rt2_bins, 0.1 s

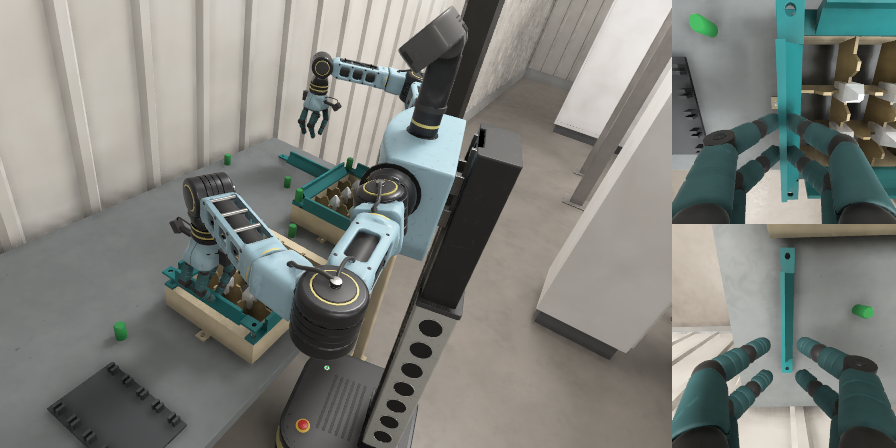R 424 -427 151, 0 0 -100, 26 97 0, 24, tips 19 -20 131, 19 20 131, -19 19 131, -19 -19 131. L 344 357 129, 1 0 -100, -25 -97 0, 1, tips 19 7 130, 19 -10 130, -19 -9 131, -19 8 131. Base. Camera 17 898 760, 16 -80 -57, -94 -31 17

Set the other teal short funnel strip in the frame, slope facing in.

0 126 128 119 128 128 128 200 128 128 128 128 128 128 128 128 128 128 128 128 128 127 126 126 129 126 255 128 128 128 128 128 128 128 128 128 128 128 128 128 128 128
